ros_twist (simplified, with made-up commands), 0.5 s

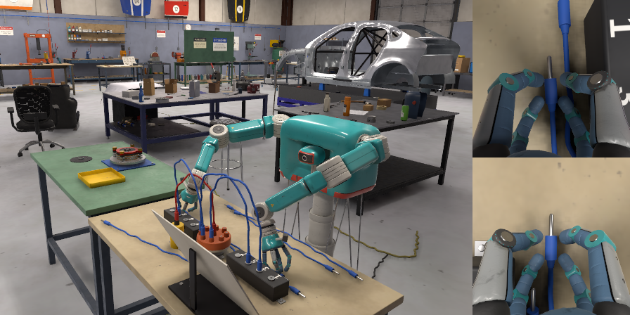R 536 -391 32, 1 -52 -85, -72 59 -37, 30, tips 0 -22 123, 22 0 122, 0 22 122, -22 0 122. L 535 273 28, 3 52 -85, 74 57 37, 30, tips 0 22 122, 21 0 122, 0 -21 122, -21 0 122. Base. Camera 1433 1184 803, -58 -76 -28, -80 60 2

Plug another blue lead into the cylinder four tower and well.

right_twist: {linear: {x: -0.001, y: -0.002, z: -0.023}, angular: {x: 0.00, y: 0.00, z: 0.00}}
right_gripper: {position: 0.034}
right_thumb: {thumb_x: 0.000, thumb_y: -0.011, thumb_z: 0.005}
right_index: {index_x: 0.013, index_y: 0.000, index_z: 0.006}
right_middle: {middle_x: 0.000, middle_y: 0.013, middle_z: 0.006}
right_ring: {ring_x: -0.013, ring_y: 0.000, ring_z: 0.006}
left_twist: {linear: {x: -0.001, y: 0.003, z: -0.024}, angular: {x: 0.02, y: 0.00, z: 0.00}}
left_gripper: {position: 0.036}
left_thumb: {thumb_x: 0.000, thumb_y: 0.011, thumb_z: 0.005}
left_index: {index_x: 0.021, index_y: 0.000, index_z: 0.006}
left_middle: {middle_x: 0.000, middle_y: -0.021, middle_z: 0.008}
left_ring: {ring_x: -0.021, ring_y: 0.000, ring_z: 0.010}
cmd_vel: {linear: {x: 0.000, y: 0.000}, angular: {z: 0.000}}
